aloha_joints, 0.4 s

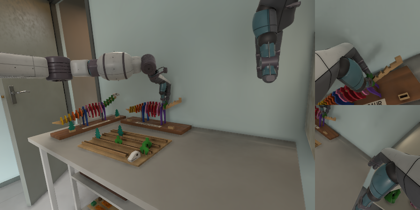R joints 44 139 -41 116 -32 21 155, 517 -620 327, 0 0 -100, 100 0 0, 119, tips 21 -14 152, 30 130 154, 6 130 155. L joints 116 7 -87 63 50 -69 62, 964 -130 177, 6 0 -100, -100 0 -6, 3, tips 20 -40 153, 24 -70 155, 9 -56 78. Torso joints 387. Base. Camera 90 -601 338, 84 51 -18, 51 -86 -6
[2.029, 0.126, -1.513, 1.105, 0.869, -1.206, 1.087, 0.02, 0.020, -0.040, 0.153, 0.024, -0.070, 0.155, 0.009, -0.056, 0.078, 0.767, 2.421, -0.713, 2.025, -0.552, 0.373, 2.710, 1.00, 0.021, -0.014, 0.152, 0.030, 0.130, 0.154, 0.006, 0.130, 0.155, 0.387, 0.000, 0.000, 0.000]

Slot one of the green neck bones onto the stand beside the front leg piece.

[2.015, 0.125, -1.532, 1.099, 0.860, -1.185, 1.099, 0.00, 0.021, -0.054, 0.149, 0.026, -0.056, 0.150, 0.009, -0.056, 0.078, 0.763, 2.419, -0.710, 2.022, -0.552, 0.373, 2.710, 1.00, 0.021, -0.014, 0.152, 0.030, 0.130, 0.154, 0.006, 0.130, 0.155, 0.387, 0.000, 0.000, 0.000]
